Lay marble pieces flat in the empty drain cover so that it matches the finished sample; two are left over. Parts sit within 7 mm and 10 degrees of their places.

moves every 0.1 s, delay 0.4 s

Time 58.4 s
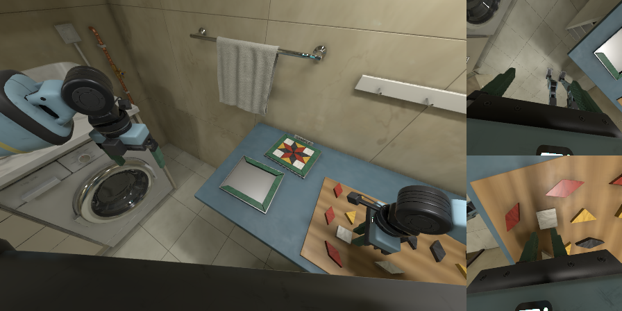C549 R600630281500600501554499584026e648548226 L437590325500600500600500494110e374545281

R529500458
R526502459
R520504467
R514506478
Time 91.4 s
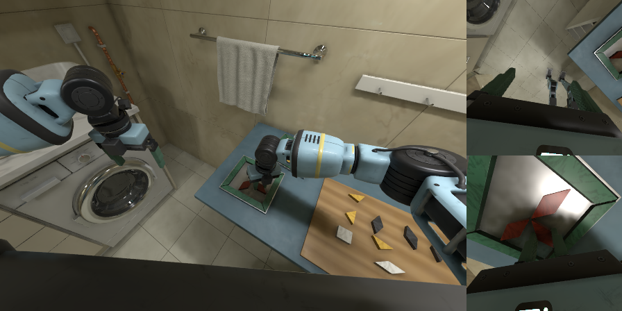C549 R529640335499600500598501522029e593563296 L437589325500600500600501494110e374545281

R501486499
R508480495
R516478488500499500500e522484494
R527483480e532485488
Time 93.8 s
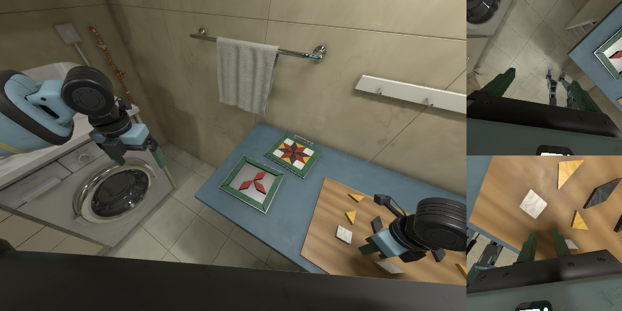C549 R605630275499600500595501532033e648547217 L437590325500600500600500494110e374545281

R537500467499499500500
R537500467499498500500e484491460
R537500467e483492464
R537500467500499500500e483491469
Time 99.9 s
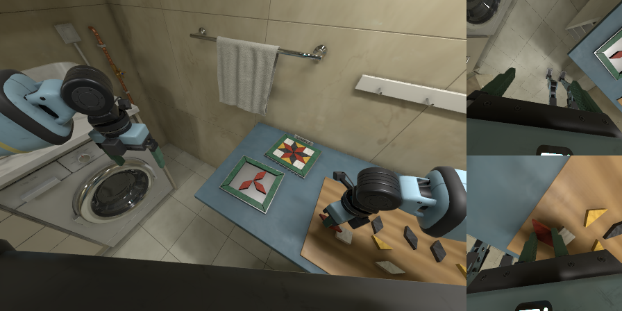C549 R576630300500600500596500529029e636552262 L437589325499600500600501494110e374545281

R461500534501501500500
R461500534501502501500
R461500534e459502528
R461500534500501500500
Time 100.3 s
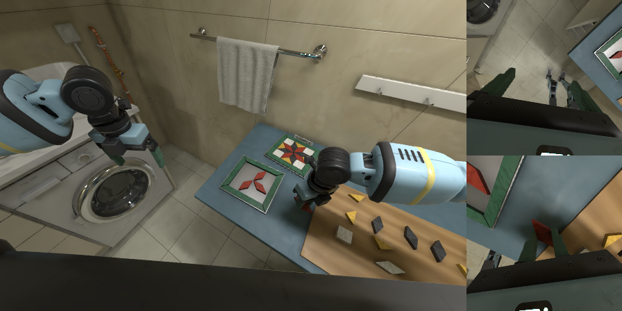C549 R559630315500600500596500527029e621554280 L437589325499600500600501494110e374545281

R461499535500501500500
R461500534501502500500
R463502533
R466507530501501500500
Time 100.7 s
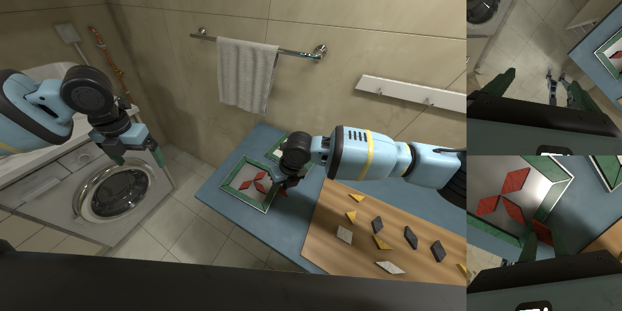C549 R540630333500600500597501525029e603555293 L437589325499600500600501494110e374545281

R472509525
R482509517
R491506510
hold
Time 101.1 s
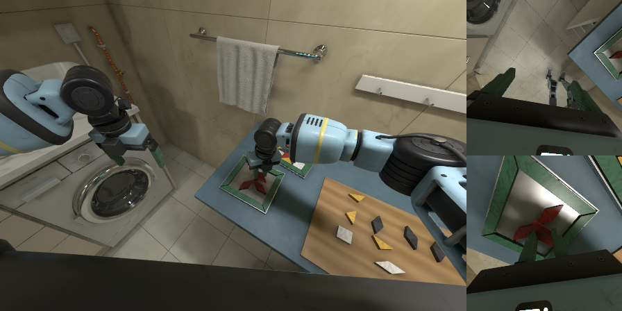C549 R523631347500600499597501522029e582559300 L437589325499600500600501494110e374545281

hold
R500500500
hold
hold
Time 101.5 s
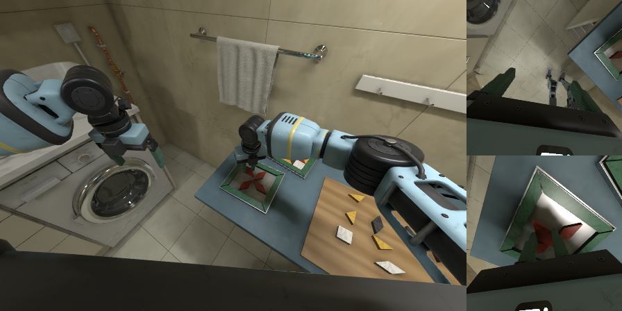C549 R518634352499600500597501522029e574561301 L437589325499600500600501494110e374545281

hold
R500504500499501500500
R500508500
R500508500e497501500
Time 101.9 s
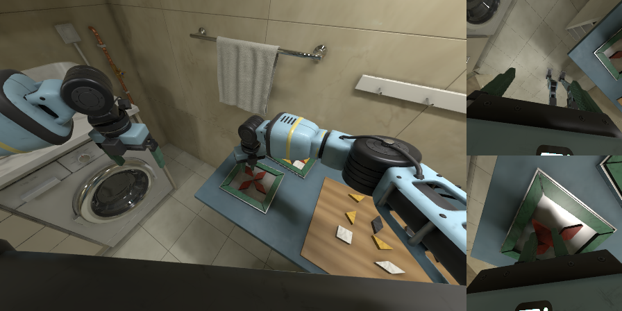C549 R518634352499600500597501522029e574561301 L437589325500600500600500494110e374545281

R500507500
R500507500
R500510499
R500507500
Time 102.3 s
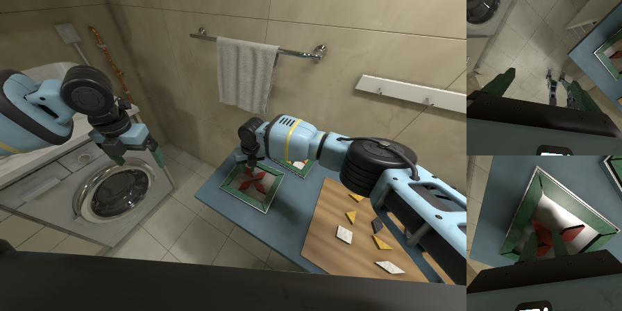C549 R518637352500600499598501522029e573562301 L437589325500600500600501494110e374545281

R500505500
hold
hold
hold
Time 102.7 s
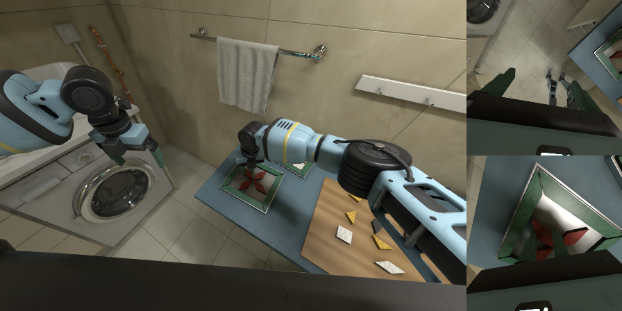C549 R518640352499600499598501521029e572564301 L437590325499600500600501494110e374545281

hold
R500501499500500500510
R500501499500500500504
R500497500
R500489501
R505482498
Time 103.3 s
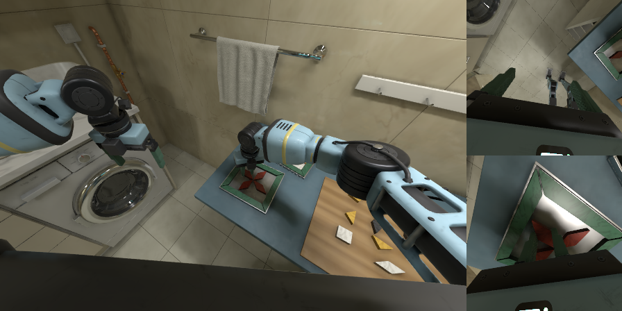C549 R517640352500600500598501521031e572564301 L437590325500600500600501494110e374545281

R514478493500502500500
R525480488500504500500
R537486482500505500500e546487492
R545493478500506500500e551489487
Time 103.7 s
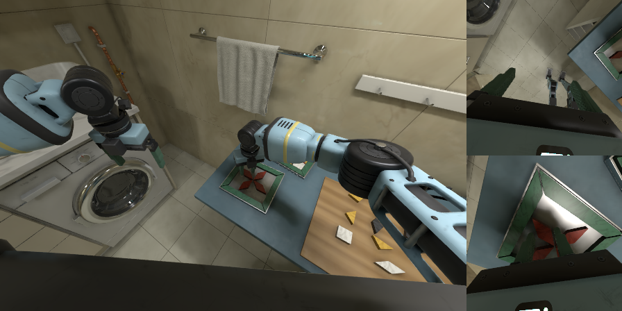C549 R519635351500600500598500521038e574562301 L437590325500600500600500494110e374545281

R547497477499506500500e550493483
R548500477499506500500e547496480
R547501477499506500500e545497477
R547500477499506500500e543496474
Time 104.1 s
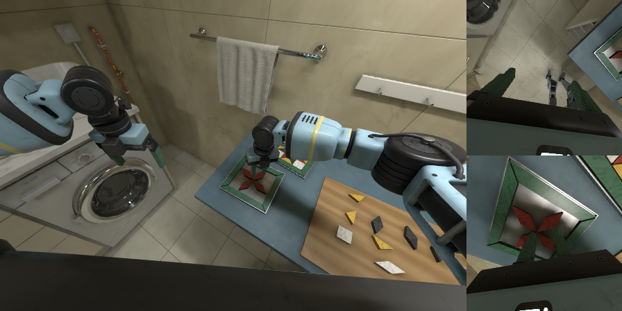C549 R536630343500600501599500513033e593557297 L437590325500600500600500494110e374545281

R546500477500506500500e540496472
R546500478500506500500e538495469
R547501477499506500500e535496467
R547501477499506500500e533496465
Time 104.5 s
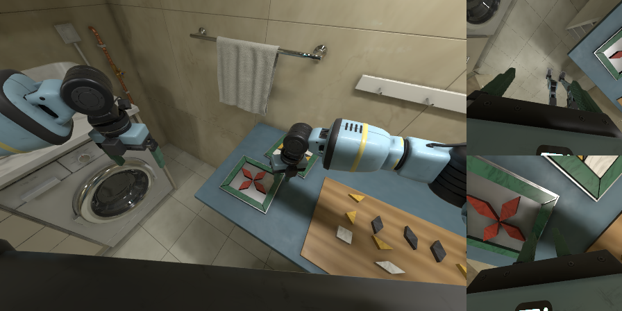C549 R554630334500600500600500505033e613555287 L437589325500600500600500494110e374545281

R546500477500506500500e531495463
R546500477500506500500e528495462
R547500477500506500500
R547500477500506500500
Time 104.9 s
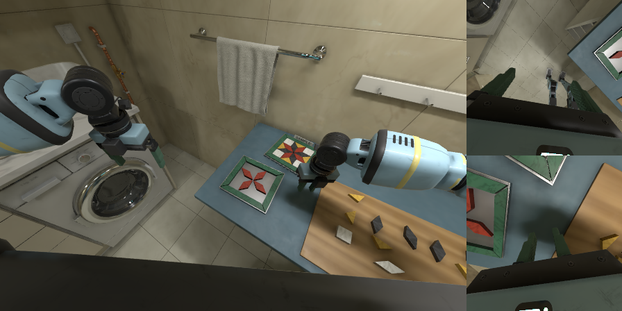C549 R577630322499600500600501495033e629553272 L437590325500600500600500494110e374545281

R546500477499506500500
R546500478499506499500
R547500478500507499500
R544501478500506500500
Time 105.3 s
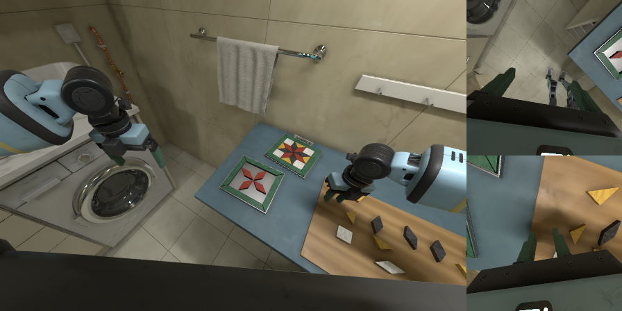C549 R598630312499600501599501485033e640551254 L437590325500600500600500494110e374545281

R540502479500505500500
R533504484500504500500
R523506489500503500500
R513506494
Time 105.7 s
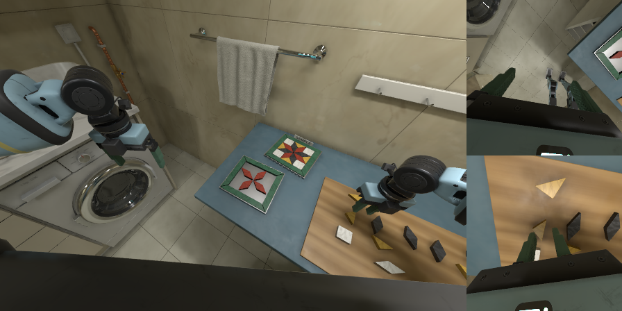C549 R618630302499600501597501476033e646549237 L437590325500600500600500494110e374545281

R505503498500501499500
hold
hold
hold
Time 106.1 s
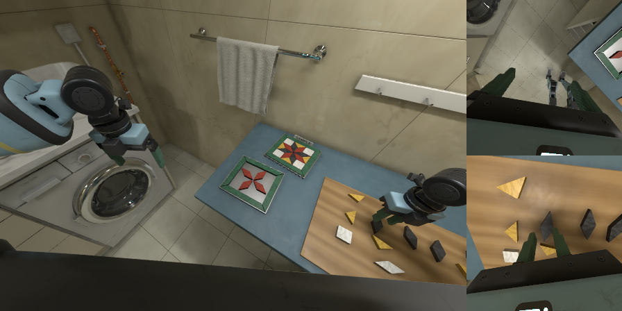C549 R627632298499600501596501473033e648548229 L437590325500600500600500494110e374545281

hold
R500507500500500500508
R500513500
R500514499
R500511500
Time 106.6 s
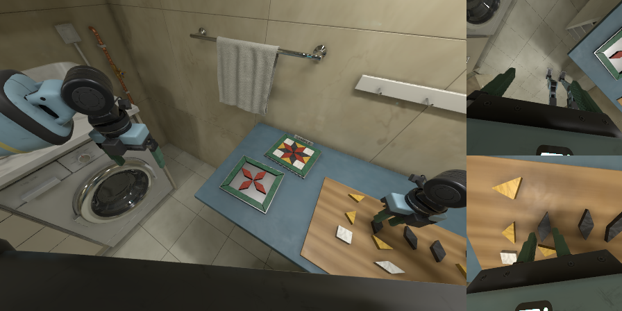C549 R626632298500600501596500472033e648548229 L437590325500600500600501494110e374545281

R500508500
R500505500
hold
hold
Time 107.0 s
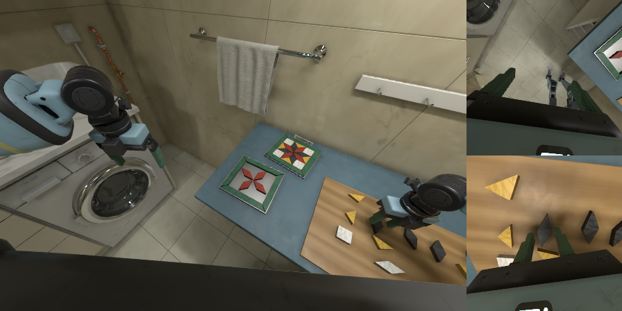C549 R626638298500600501596500472041e647550231 L437590325500600500600501494110e374545281

R500500500
hold
R500500500500500500484
hold
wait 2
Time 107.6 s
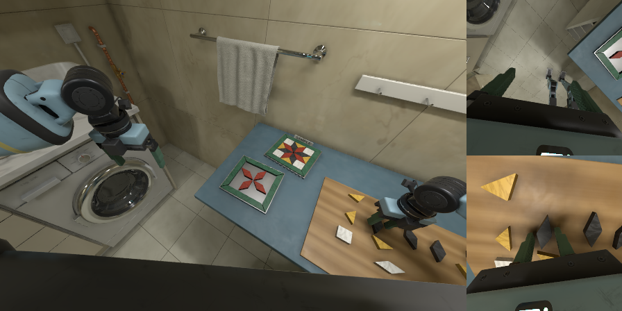C549 R626639298500600501596500472041e647550231 L437590325500600500600501494110e374545281

R500499500
R500492500500500500494
R499484501500501500500
R491479504500503501500
R482479508499506501500
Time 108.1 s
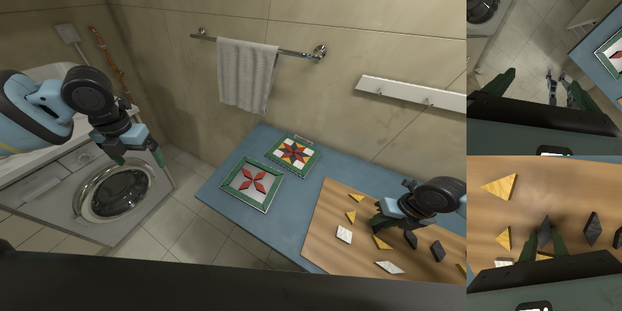C549 R626639298500600501596500472029e647550231 L437590325500600500600501494110e374545281

R471486515500510500500e497498520
R460496519500513500500
R456499521500514500500
R456500520500514500500
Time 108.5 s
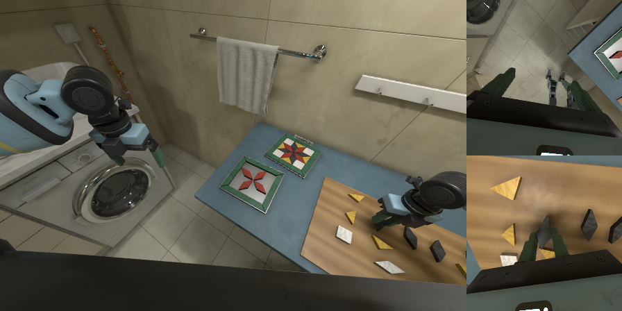C549 R623631300499600501595501468029e647549231 L437590325499600500600501494110e374545281

R456500520500514500500
R456500521500514500500e483504540
R456501521500515500500e481503539
R456500521501515500500e479505537
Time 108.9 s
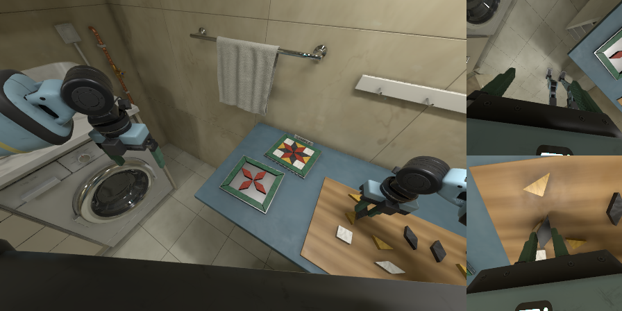C549 R607629307500600500587501451029e644550246 L437590325499600500600501494110e374545281

R456500520501514500500e477507535
R457500520500514501500e474506535
R457500521500515501500e472505534
R456500521501515500500e469505533
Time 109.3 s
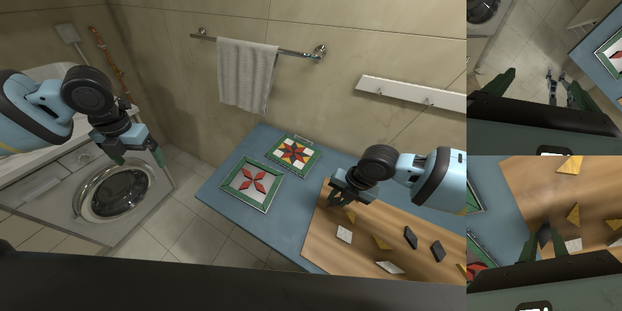C549 R587630317500600500574500433029e635552263 L437589325499600500600501494110e374545281

R456499521501514500500
R456499520500514500500
R456500520500514500500
R457501520501514500500
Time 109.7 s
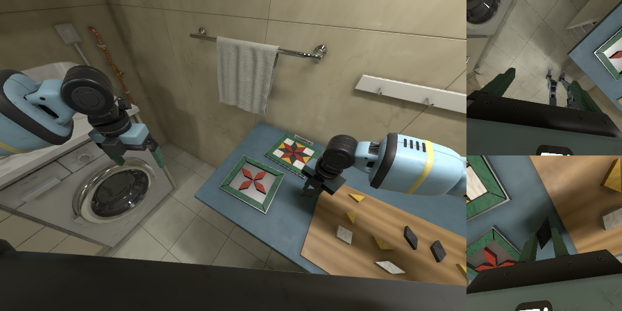C549 R568630326499600500558500418029e623555278 L437589325499600500600501494110e374545281

R460504519501513500500e462504521
R465506517501512500500
R474507512501509501500
R484508507500505501500
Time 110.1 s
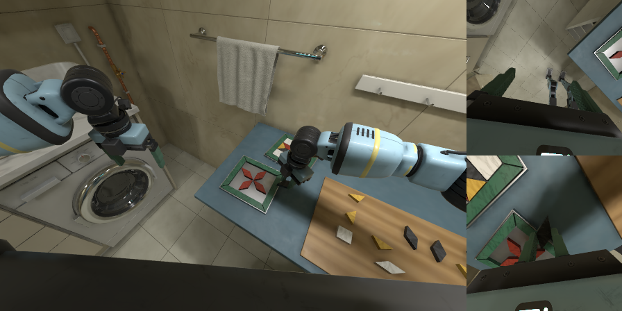C549 R548629335500600500538500408029e607558290 L437589325499600500600501494110e374545281

R493504504500502500500
R498501501
hold
hold
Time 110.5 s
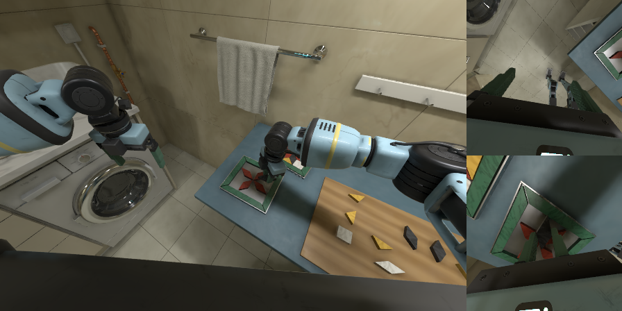C549 R535633341499600500523500403029e595561296 L437590325499600500600501494110e374545281

hold
R501504499
R501509499
R501509499
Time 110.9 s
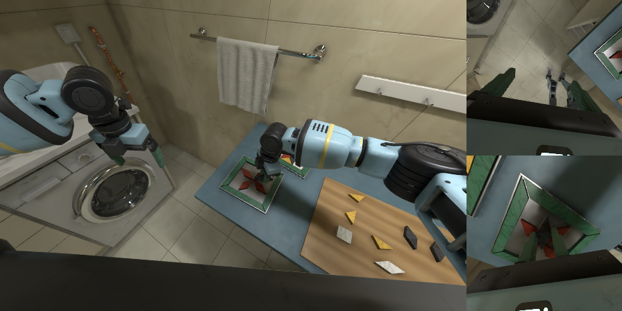C549 R534633342500600500522500403029e594561296 L437590325500600500600501494110e374545281

R500507500
R499506500
R498506500
R499505500
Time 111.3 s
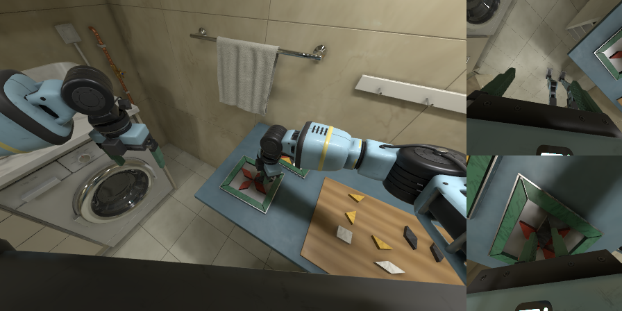C549 R534636341500600500522500403029e594562296 L437590325500600500600501494110e374545281

R500504500
hold
hold
hold
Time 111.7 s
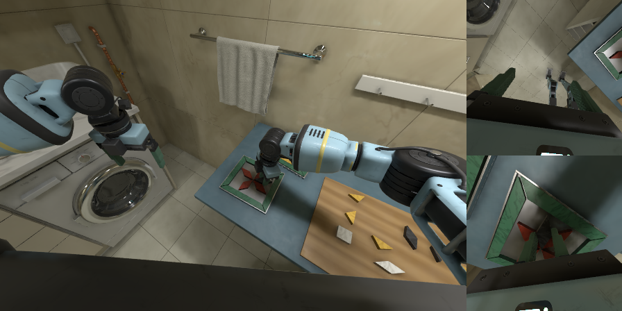C549 R534639341500600500522500403029e593564296 L437590325500600500600501494110e374545281

R500500500500500499510
R500500500500500499504
R500496501500500500500
R500490501
R505483498
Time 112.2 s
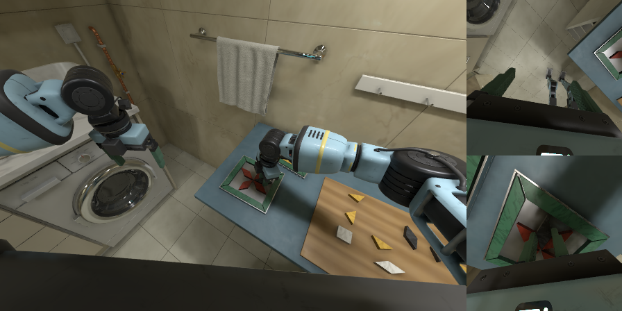C549 R534639341500600500522500403029e593564296 L437590325500600500600501494110e374545281

R514478494500499500500e518485497
R526481489500497500500e529485491
R538490483500495500500e538490483
R546497480499495500500e542494477
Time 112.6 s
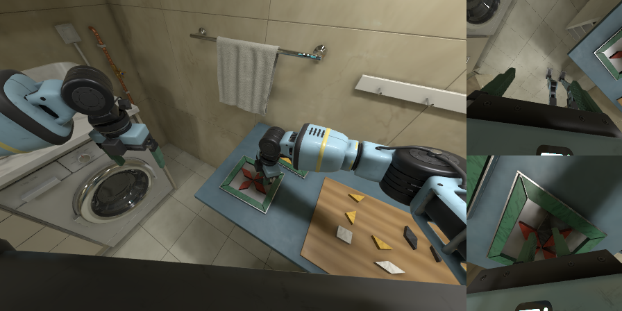C549 R534635341500600500522500403033e594562296 L437590325500600500600500494110e374545281

R548500479499495500500e541495474
R548501479499494500500e539495471
R548500480500494500500e537495469
R547500480500495500500e534495467
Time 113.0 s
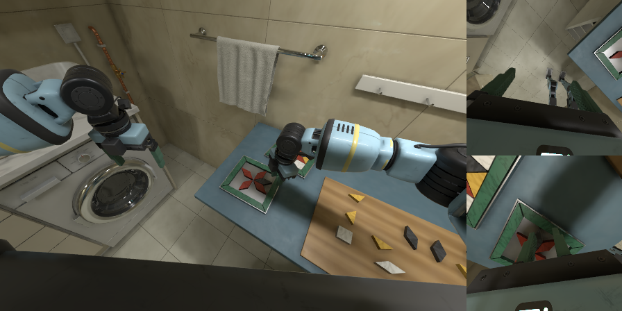C549 R550629335500600501528501404033e610557289 L437589325500600500600500494110e374545281

R547500479499495500500e532496465
R548500480499494500500e529493464
R548501479499494500500
R548499480500495500500
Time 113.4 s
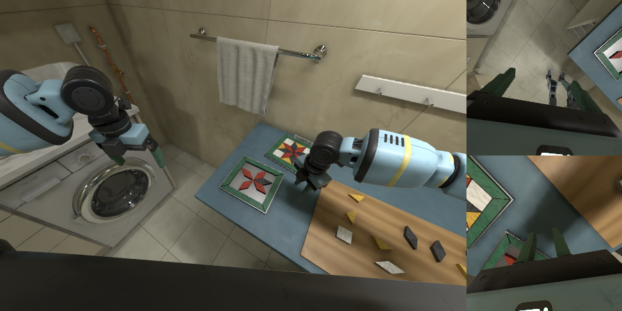C549 R571630326500600501536501407033e626555275 L437590325500600500600500494110e374545281

R547501479500495500500
R547500480500495500500
R547500480499495500500
R548500479499494499500
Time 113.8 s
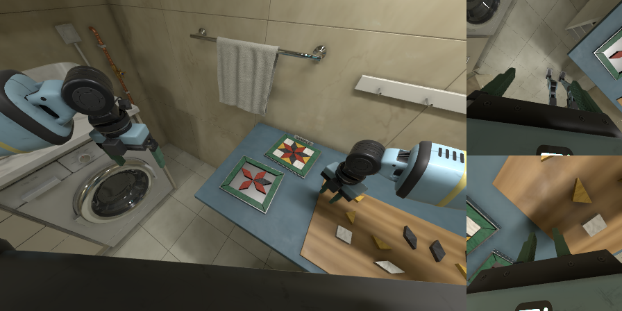C549 R592630317500600501544501410033e638553258 L437590325500600500600500494110e374545281

R548500479500494499500
R548500480500495500500
R548500480500495500500
R547500480500495500500
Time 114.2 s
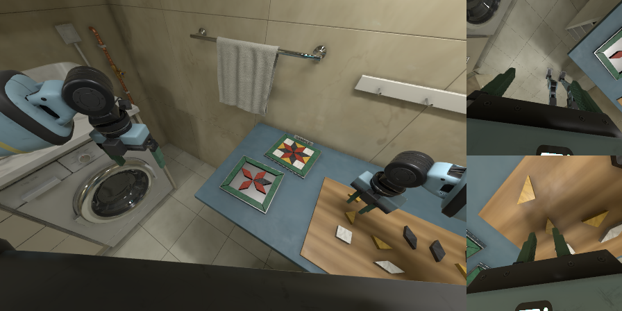C549 R616630306500600500553500415033e645551241 L437590325500600500600500494110e374545281

R547500480500494500500
R548500479500494500500
R548500479500495500500
R548500480500495499500
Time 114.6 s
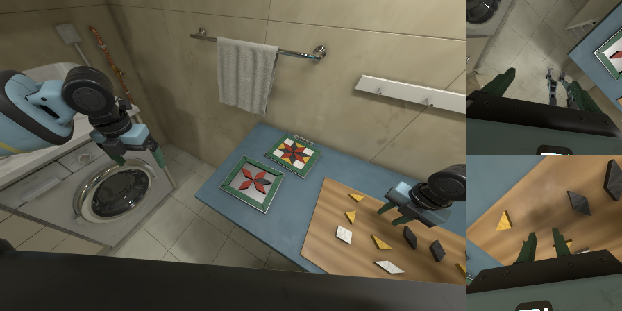C549 R634630299500600501559501419033e648548227 L437590325500600500600500494110e374545281

R547500480500494499500
R547500480499494500500e500500490
R548500480499495500500e500501493
R546501480500495500500e499501496
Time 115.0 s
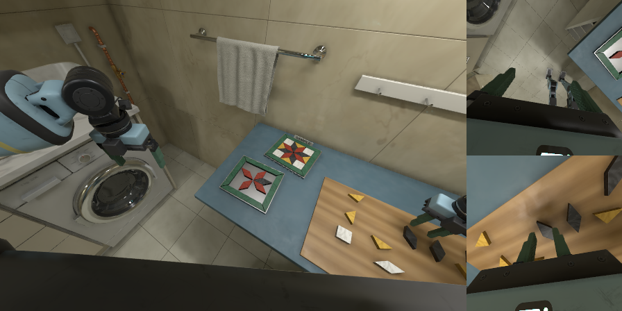C549 R655630289500600501565501424033e648546218 L437590325500600500600500494110e374545281

R542501482501495500500e500500500
R534504485500496499500e500501504
R523506490499497499500e500502506
R512506495e500502505
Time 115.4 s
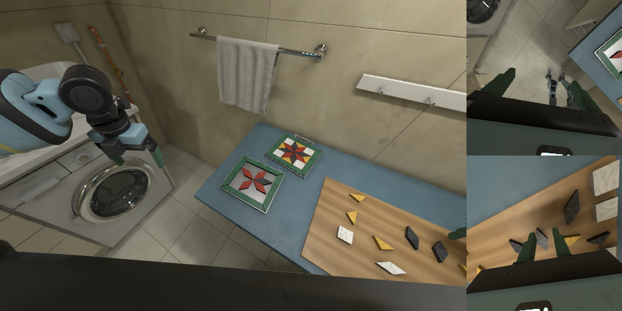C549 R676629280499600501571501430033e648544214 L437589324500600500600500494110e374545281

R504503498e500501502
R501500500e500500500
Re499500499
hold
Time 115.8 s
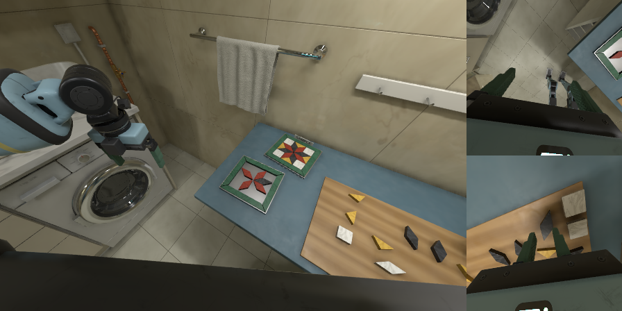C549 R687632275500600501575501433033e648546216 L437589325500600500600501494110e374545281

hold
R500507499501500500508
R500514499501501500500
R500514499
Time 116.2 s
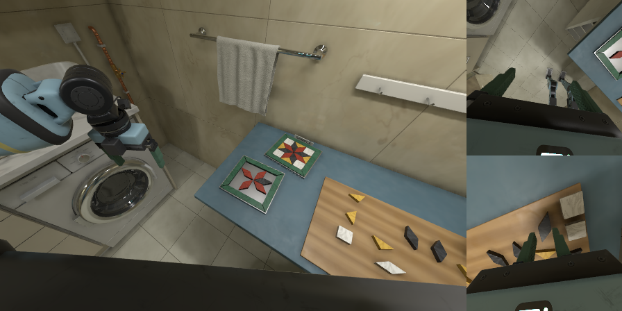C549 R687632275500600501574500433033e648546216 L437589325500600500600501494110e374545281

R500511500
R500508500
R500505500
hold
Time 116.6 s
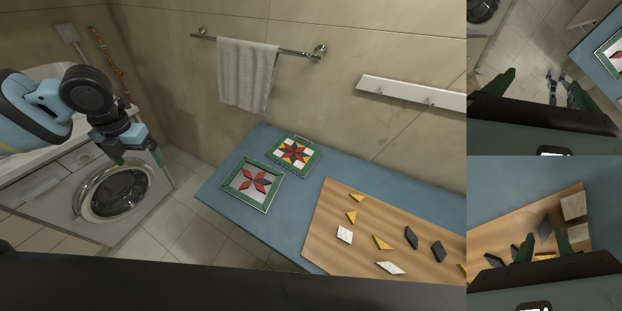C549 R687636275500600501574501433041e648546217 L437589325500600500600501494110e374545281

hold
R500500500
hold
R500500500500500500484
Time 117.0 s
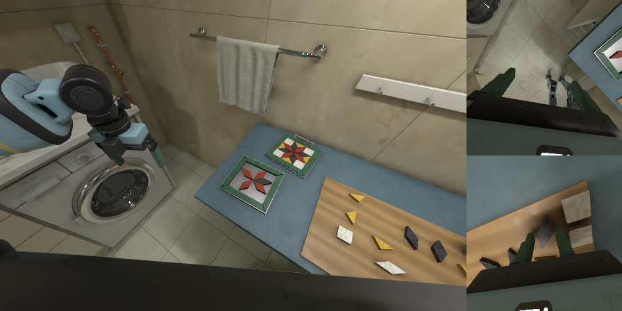C549 R687639275500600501574501433041e648547218 L437589325500600500600500494110e374545281

hold
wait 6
R500499500
R500492500500500500494
R499485501
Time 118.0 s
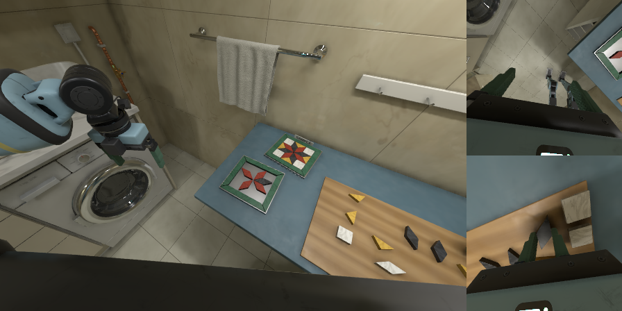C549 R687639275500600501574501433029e648547218 L437589325500600500600500494110e374545281

R491480504500498500500
R481479509500497500500
R468487515500495500500
R457496521500493500500
R453500523499492500500
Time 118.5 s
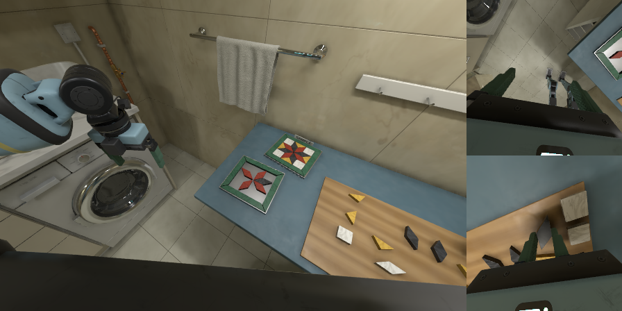C549 R686633276500600502575501434029e648545216 L437589325499600500600501494110e374545281

R452500523499491501500
R453500523500492501500
R453500523500492501500
R453500522500492500500
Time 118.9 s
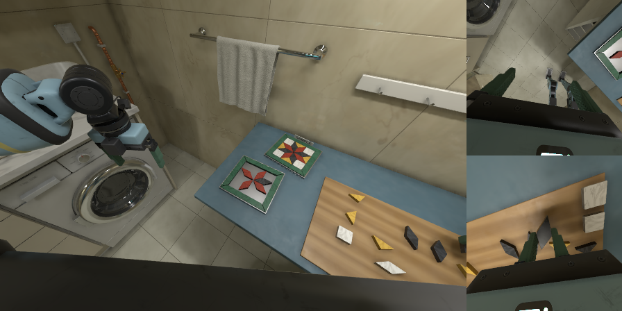C549 R671629283501600501580500440029e648545215 L437589325499600500600501494110e374545281

R453501522500492500500
R453500523500492501500
R453500523500492501500
R453500523500492500500e496505530
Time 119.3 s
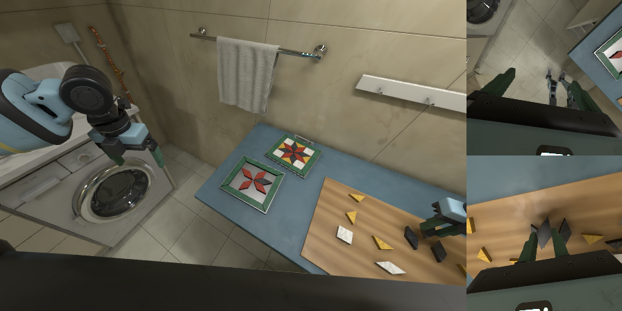C549 R650629293500600501587501450029e648547221 L437589325499600500600501494110e374545281

R453500523500492500500
R453499523501492500500
R453500522500492500500
R453500523500492500500
